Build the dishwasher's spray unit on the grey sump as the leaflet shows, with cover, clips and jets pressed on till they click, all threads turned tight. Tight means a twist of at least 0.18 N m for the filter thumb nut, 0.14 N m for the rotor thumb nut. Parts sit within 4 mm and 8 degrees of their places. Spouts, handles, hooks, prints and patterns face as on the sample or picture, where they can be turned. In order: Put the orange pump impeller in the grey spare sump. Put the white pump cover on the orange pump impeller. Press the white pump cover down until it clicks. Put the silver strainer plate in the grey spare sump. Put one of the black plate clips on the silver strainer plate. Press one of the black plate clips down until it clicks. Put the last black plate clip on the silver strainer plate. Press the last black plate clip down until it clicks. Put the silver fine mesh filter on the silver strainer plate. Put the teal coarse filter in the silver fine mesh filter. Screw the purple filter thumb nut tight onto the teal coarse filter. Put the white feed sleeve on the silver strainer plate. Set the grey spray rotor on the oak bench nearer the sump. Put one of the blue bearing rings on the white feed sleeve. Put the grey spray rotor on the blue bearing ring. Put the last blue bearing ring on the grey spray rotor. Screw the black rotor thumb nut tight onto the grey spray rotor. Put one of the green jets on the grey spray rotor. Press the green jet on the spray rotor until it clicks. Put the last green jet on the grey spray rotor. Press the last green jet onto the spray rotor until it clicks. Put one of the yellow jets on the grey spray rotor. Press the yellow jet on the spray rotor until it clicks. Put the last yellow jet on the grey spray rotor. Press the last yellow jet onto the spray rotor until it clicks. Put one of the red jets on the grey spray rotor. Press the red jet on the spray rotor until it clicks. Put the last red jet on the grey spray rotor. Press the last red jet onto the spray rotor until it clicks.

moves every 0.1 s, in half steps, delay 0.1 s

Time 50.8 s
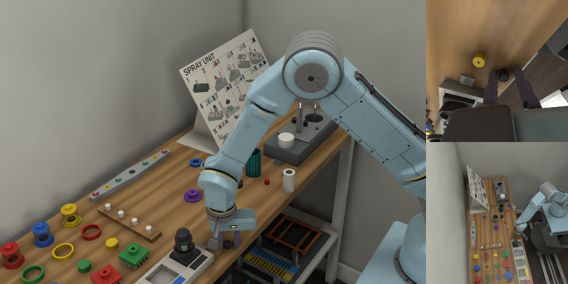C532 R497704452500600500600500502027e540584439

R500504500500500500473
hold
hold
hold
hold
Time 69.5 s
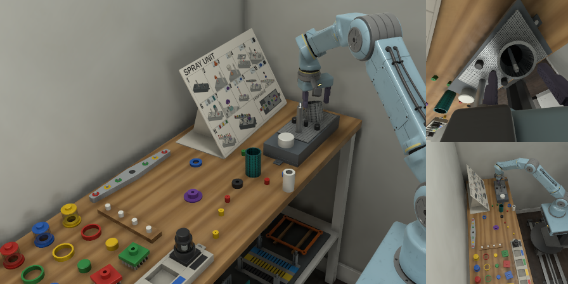C532 R566676578499600501595500530064e588594504

R454430451500506500493
R443446441498506500500
R435464433498506500500
R433480431500506500500
R431492429500506500500
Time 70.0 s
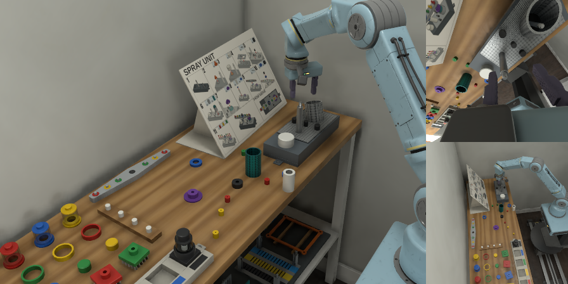C532 R550663562500600501597500525057e582583491

R429502429500508500500
R429510429500508500500
R431516429498508500500
R433518429498508500500
R431520429500506502500
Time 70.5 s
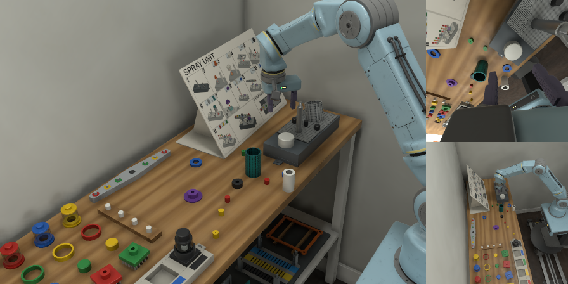C532 R532666543500600500598500517057e573578481

R431522429500506502500
R431528431500508500500
R441540441
R457556456500504500500
R474556475
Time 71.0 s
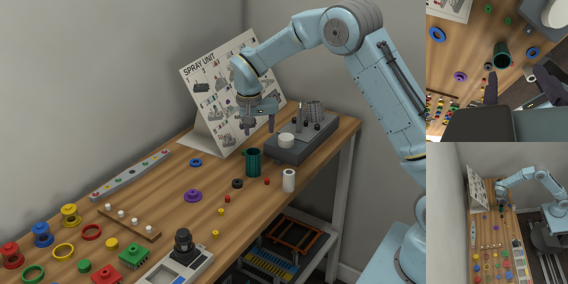C532 R515676526500600501599500512057e563580475

R488544488
R498524498
R502512502
R500506500
R500502500
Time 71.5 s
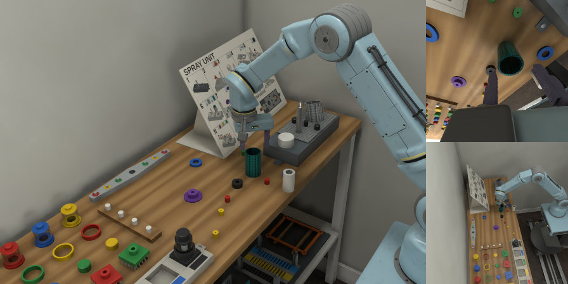C532 R514683524500600500599500512057e560582476

hold
hold
R500500500
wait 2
R500512502
R500524502
R500528502
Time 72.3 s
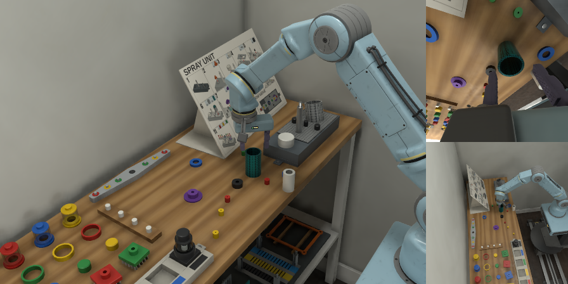C532 R514684525500600500599500512057e559584477

R500522500
R500514500
hold
hold
R500500500500500500487
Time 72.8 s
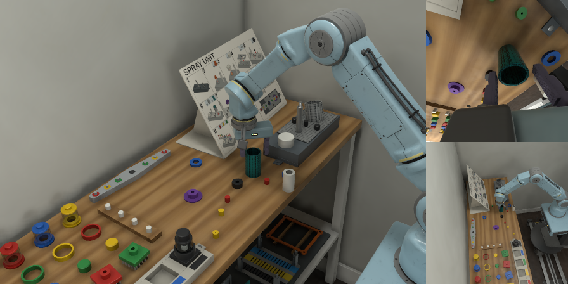C532 R514688525500600500599500512057e558585478

hold
hold
hold
R500500500500500500496
hold
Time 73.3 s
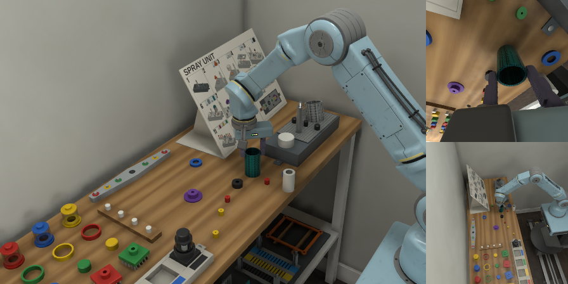C532 R514689525500600500599500512045e558585478

hold
hold
R500476500
R500450500
R502422500
R505406505
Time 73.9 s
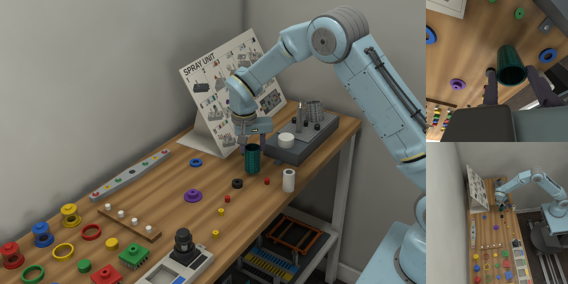C532 R514679525500600500599500512045e561581475

R519402518
R534412535
R550434552
R562450564
R569460571e541498532
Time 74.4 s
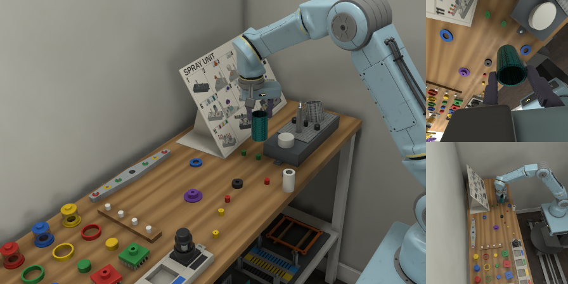C532 R523659534500600500599500512045e571575474

R569464571
R569466569
R569466571
R569470571
R570474573
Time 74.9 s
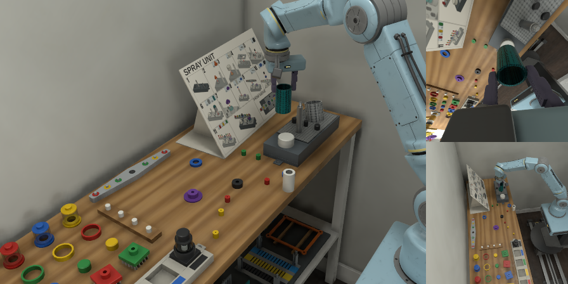C532 R541649553500600500599500512045e580577484

R572482574
R574492576
R572508574
R569526571
R556550561500500502500
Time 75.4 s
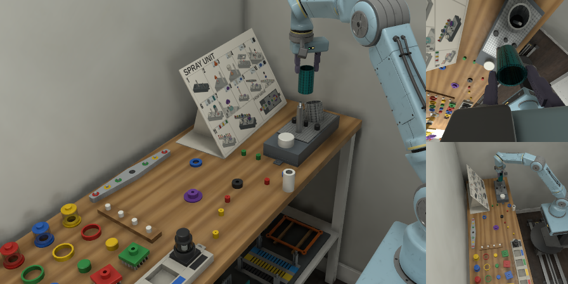C532 R561647573500600500599500512045e587586497

R543570546
R522574524
R507566507
R500550500
R500534500500500500505
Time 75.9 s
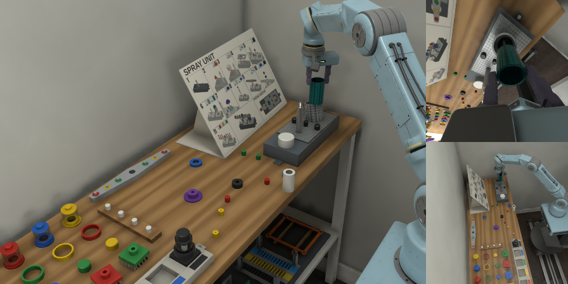C532 R569664581499600500599501512046e589593504

R500520500
R500510500
R500504500
R500502500
hold
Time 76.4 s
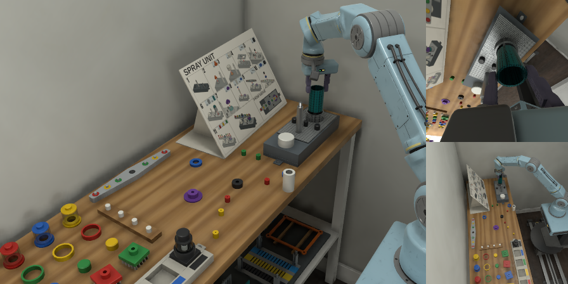C532 R569669581498600500599502512045e589594505

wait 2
R498504500502500498500
R498510500504500499500
R498516500
R500522500
R500536500
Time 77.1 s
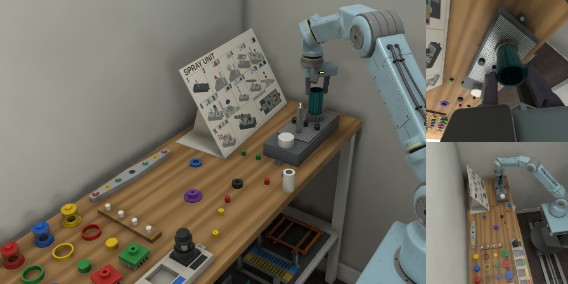C532 R569671581499600502599501512045e588594505

R500548500
R502554500
R500550500
R500538500
R500522502
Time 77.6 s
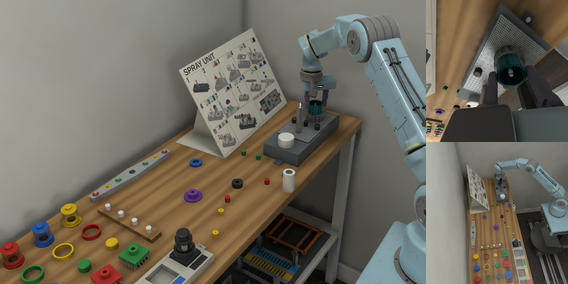C532 R569684581499600502599501512045e587599508

R500510500
hold
hold
R500502500500500500510
R500502500500500500507
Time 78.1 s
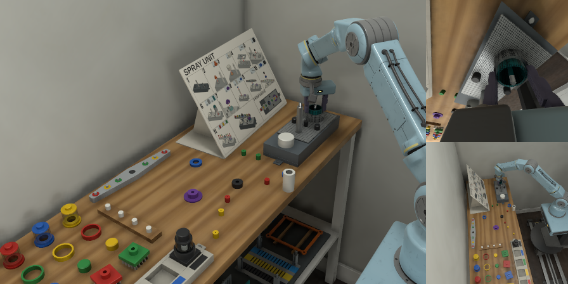C532 R569686581499600502599501512045e587599508

hold
hold
R498490500
R496474499
R496454499
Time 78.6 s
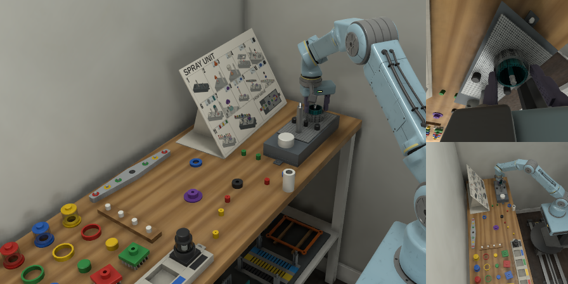C532 R568685581499600502599501512052e587599507

R496438497
R488428488500498500500
R468424472500492500500
R447438454500488500487
R432460439498484500500
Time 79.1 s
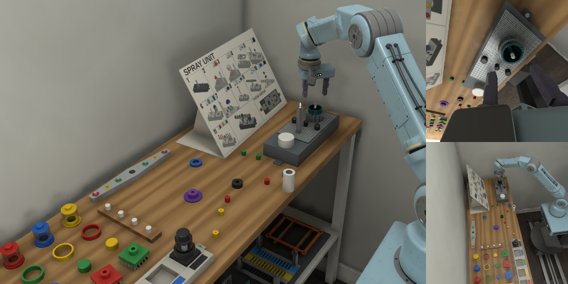C532 R563667577499600502599501515052e585589499

R425480432498482500500
R423492429500482500500
R423498429500484500500
R423506431498484500500
R423512431498484500500e474490473
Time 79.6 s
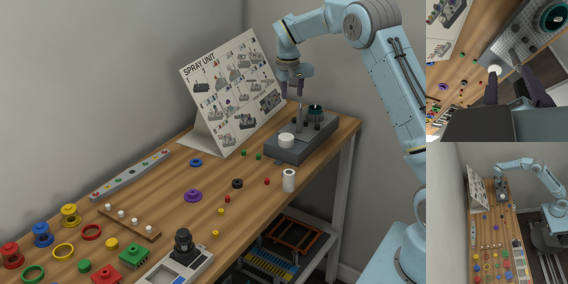C532 R543663559499600501595501531039e577582488

R425518432500480500500
R423522431500478500500
R423524431500478500500
R424526434500480500500
R426528434500480500500
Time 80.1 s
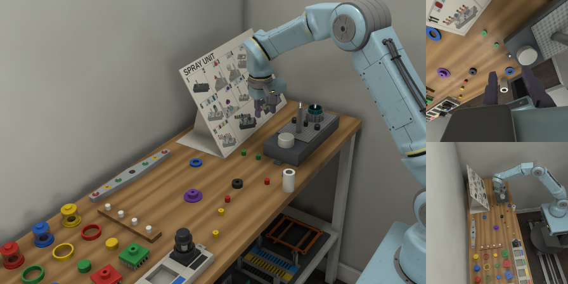C532 R522669540499600501587500548039e569581482

R424532434498480500500
R424532434498482500500
R426532434500482500500
R426532434500482500500
R424532434500482500500
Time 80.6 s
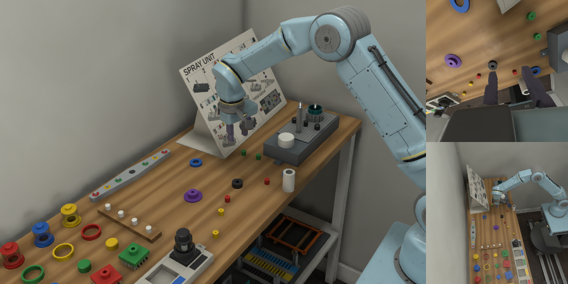C532 R502677521499600500577500563039e557585477

R424532436500482500500
R426532434500482498500
R426532434500482500500
R432538439500482500500
R442548449500484500500
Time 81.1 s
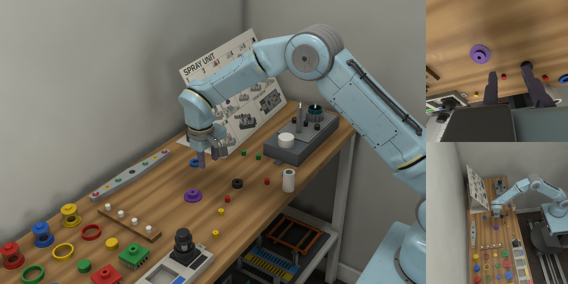C532 R481686503500600500566500575039e543594471

R460552464500490500500
R481542482
R496526497
R500514500
hold
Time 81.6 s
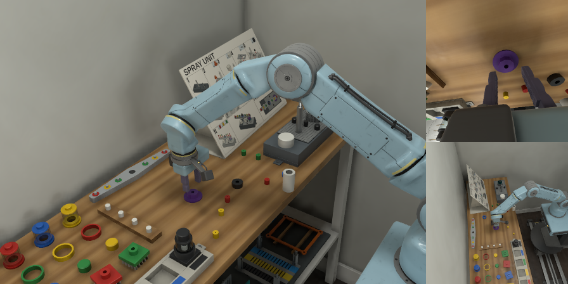C532 R474697497500600500561500579039e538600470

R500500500
hold
hold
R502514500
R504526501
R502530500
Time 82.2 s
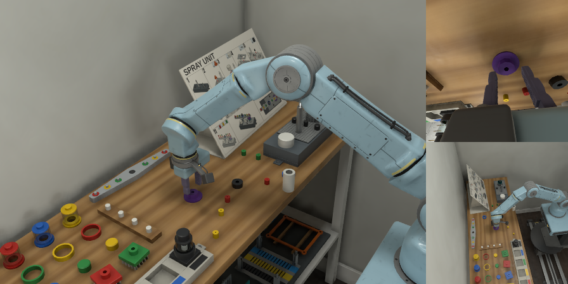C532 R475700497500600500561500579039e537601471

R500524500
R500514500
hold
hold
R500500500500500500461
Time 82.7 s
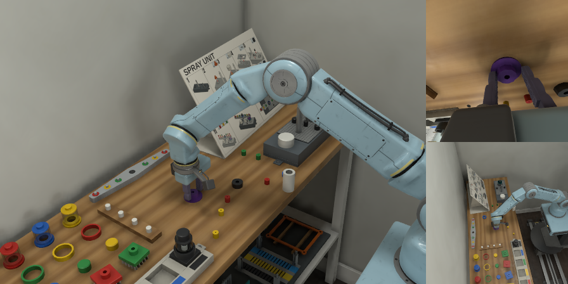C532 R475703497500600500561500579039e536603471

hold
hold
hold
hold
hold
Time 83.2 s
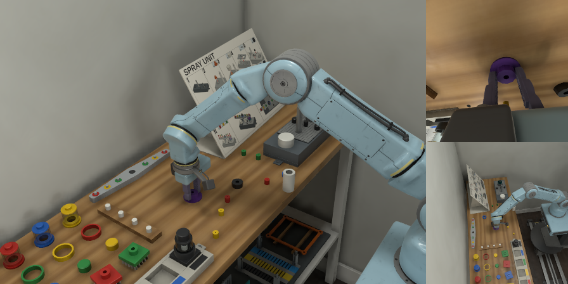C532 R475703497500600500561500579029e536603471

hold
hold
R505480505500496500500
R516460513500492500500
R537454529500482500500
R557460545500470500500
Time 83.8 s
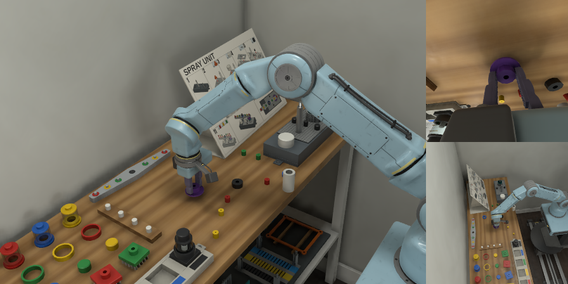C532 R479696500500600500555500584029e541598472

R569462557500464500500
R571460557500462498500e564466540
R571462557500464498500
R571464557500464500500
R571464555500464500500
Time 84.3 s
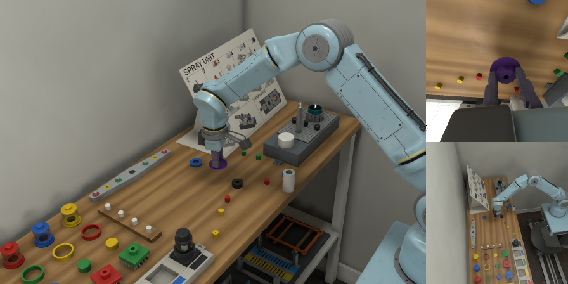C532 R500685517499600500520500598029e558589482

R571462557500462498500
R571462557500462498500
R571464557498464500500
R571464557498464500500
R571462557500462500500
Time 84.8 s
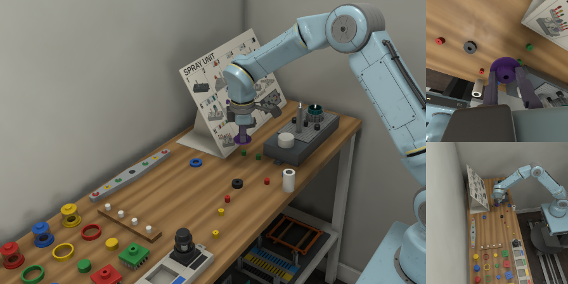C532 R517676532500600500489500599029e574583488

R569464555500462500500
R567466555500464500500
R566472552500464500500
R562474552500462500500
R560476549500462500500
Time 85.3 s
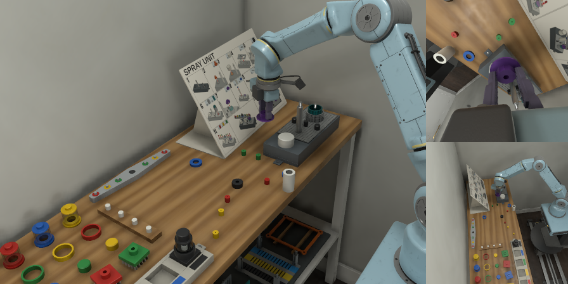C532 R535667546499600500455499589029e588581492

R561478547500464498500
R566478552500466498500
R573480560498466500500
R578484565498466500500
R580488565500466500500
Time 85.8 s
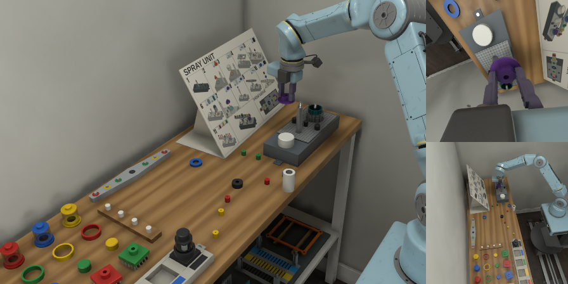C532 R554661562499600499428500570029e599584497

R580496565500464500500
R578502565500464500500
R567512557500464500500
R559524547500464500500
R544550536500476500500e529540532
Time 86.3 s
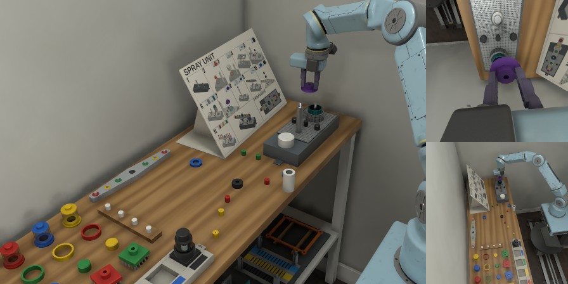C532 R574663578499600499409499542029e608592506

R528570523500490498500
R512560510
R504538503500500500500
R500518500
R500512500
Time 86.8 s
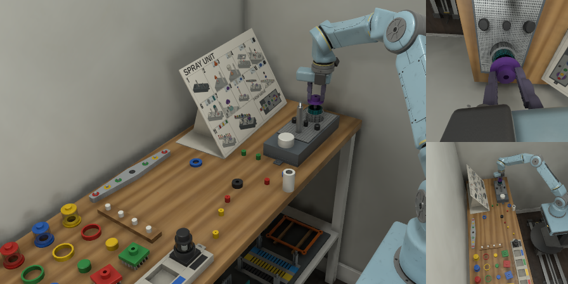C532 R578676581499600499408500538029e611598511

hold
R500502500
hold
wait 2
R500504500
R500510502
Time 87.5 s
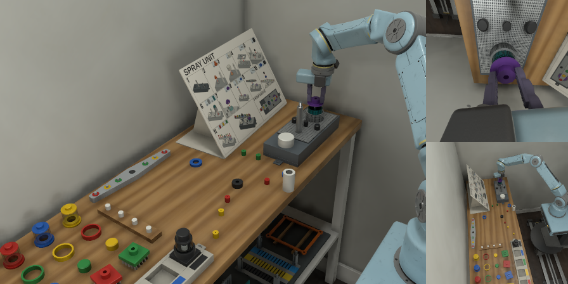C532 R578677581499600499408500538029e611599511

R500512502
R500510500
R500506500
hold
hold
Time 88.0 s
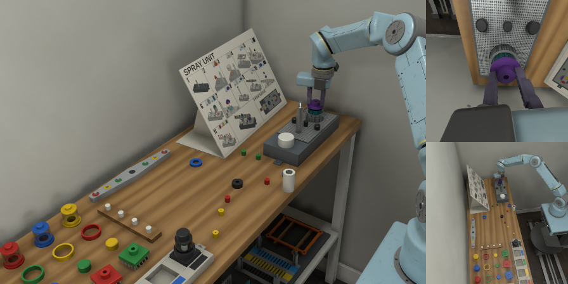C532 R578679581499600499408500539029e611600511

R498500498500520500500
R497500495500544500500
R495500493502566500500
R493500493502582500500
R491500494502592500500
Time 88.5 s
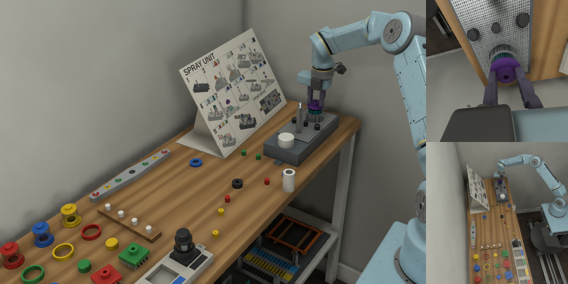C532 R577679580499600499434500575029e608598510

R489500496502598500500
R488500498502604500500
R488500500504604501500
R487500504504608501500
R487500506504608501500e472498495
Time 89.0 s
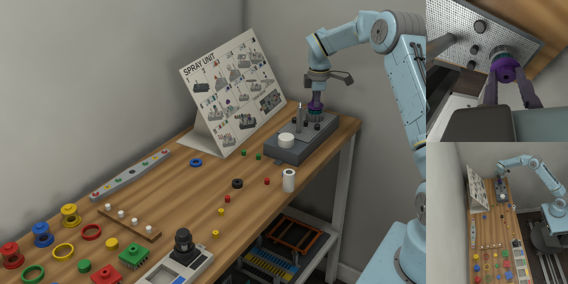C532 R574680579499600500524500597029e600596508

R488498508504608501500
R490498510504608501500
R494498513504610501500
R495498515502612500500
R499498516502612500500
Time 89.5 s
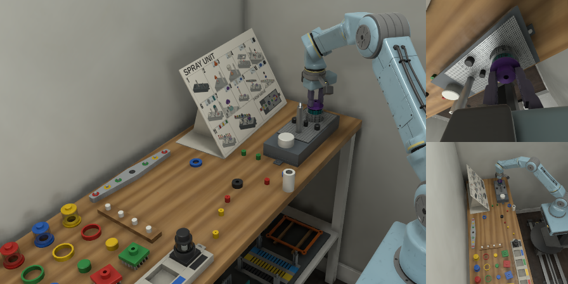C532 R571680581500600501596500528029e591597507

R501498516502612500500
R505496515502614500500
R508496514502612500500
R510496512502612500500
R512496510502612500500
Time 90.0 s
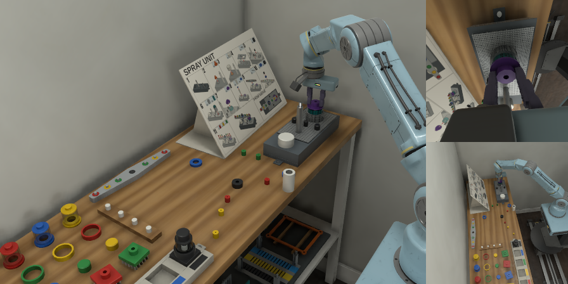C532 R572680585501600500572499430029e583601508

R515496509502612500500
R515496505502614500500
R516496503502612500500
R514496500502610500500
R515494497502612500500
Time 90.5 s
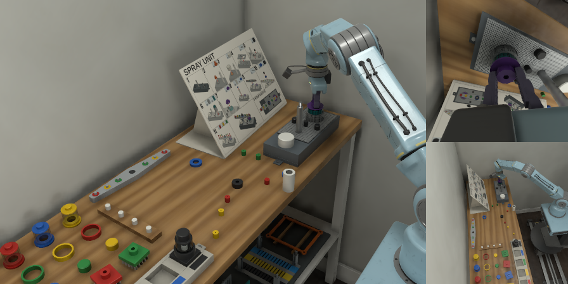C532 R575680586501600498475499403029e576605507

R513494494502610500500
R512494492502612500500
R510494490502614500500
R506494489502612500500
R504494489502612500500
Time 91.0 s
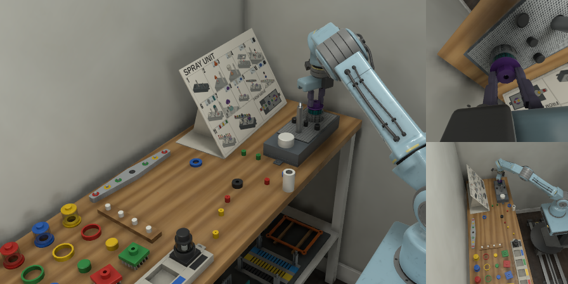C532 R578681583500600498403499474029e569607505

R500494488502606500500e472504487
R498494489502596500500
R497494491502580500500e468514488
R497494495502562500510e461528491
R498492498502540500500
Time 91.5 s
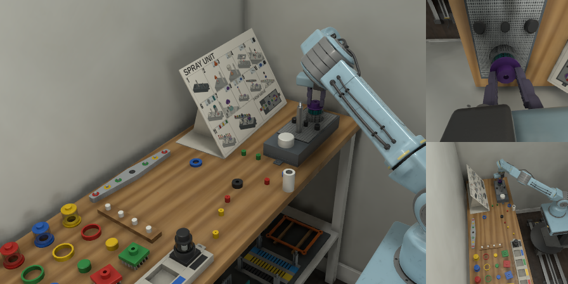C532 R578680580499600499415500553031e560612503

hold
hold
hold
R500502500500486500500e494510501
R506502499500466500500e496510501
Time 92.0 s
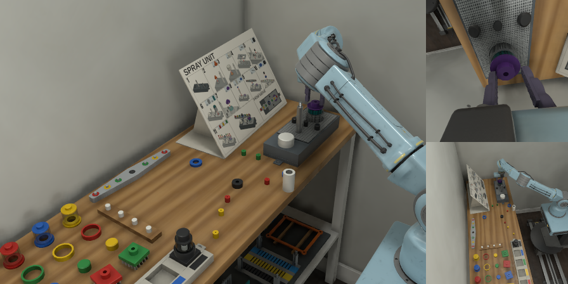C532 R578680580499600499417500556039e558613502

R509500504500442500500
R510500510500422500500
R505500515500408500500
R499502516498394498500
R497498518498386498500
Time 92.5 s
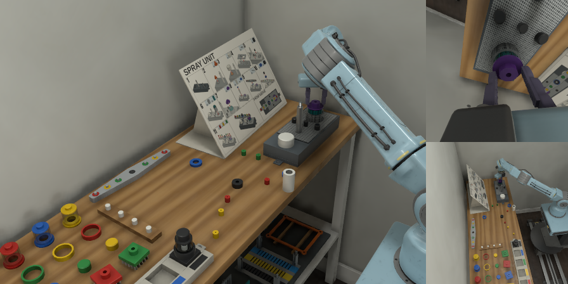C532 R579680583500600499401500483039e565610505

R493500517500386500500
R491500515500386500500
R486500512498384498500
R484500509498384498500
R482500507500386500500
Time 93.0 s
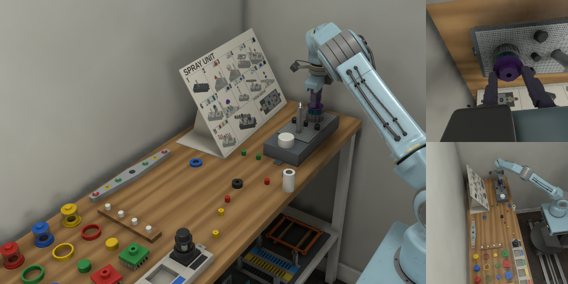C532 R576680587501600499469499405039e573607507

R484500501500386500500
R482500497498384498500
R483502493498386498500
R483500491498384500500
R486500487498384500500
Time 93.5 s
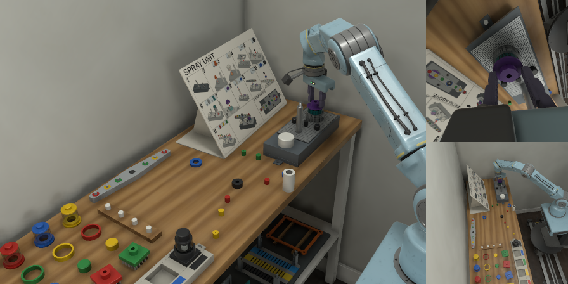C532 R571680586501600500570499428039e579603507

R491500484500384498500
R493500481500384498500
R497500481498384500500
R501500482498386500500
R507502483500386500500
